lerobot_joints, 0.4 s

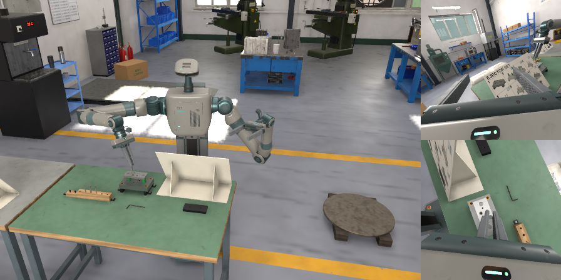R joints 79 75 -71 131 91 -74 5, 498 -307 1028, 27 31 -91, 77 -64 1, 11. L joints 6 34 46 142 -80 77 -18, 442 317 1184, 71 -70 -7, -71 -70 -13, 128. Torso joints 716. Base. Camera 2177 190 2002, -90 -2 -44, -2 100 -1
{"right_j1.pos": 79.5, "right_j2.pos": 74.8, "right_j3.pos": -71.5, "right_j4.pos": 130.7, "right_j5.pos": 90.7, "right_j6.pos": -73.8, "right_j7.pos": 5.3, "right_grip.pos": 8, "left_j1.pos": 5.7, "left_j2.pos": 33.6, "left_j3.pos": 46.2, "left_j4.pos": 142.3, "left_j5.pos": -80.3, "left_j6.pos": 77.4, "left_j7.pos": -18.3, "left_grip.pos": 100, "t1.pos": 716.0, "forward.pos": 0.0, "left.pos": 0.0, "turn_left.pos": 0.0}

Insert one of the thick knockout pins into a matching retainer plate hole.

{"right_j1.pos": 74.9, "right_j2.pos": 75.2, "right_j3.pos": -73.5, "right_j4.pos": 131.4, "right_j5.pos": 85.3, "right_j6.pos": -69.4, "right_j7.pos": 5.4, "right_grip.pos": 0, "left_j1.pos": 5.7, "left_j2.pos": 33.6, "left_j3.pos": 46.2, "left_j4.pos": 142.3, "left_j5.pos": -80.3, "left_j6.pos": 77.4, "left_j7.pos": -18.3, "left_grip.pos": 100, "t1.pos": 716.0, "forward.pos": 0.0, "left.pos": 0.2, "turn_left.pos": 0.0}
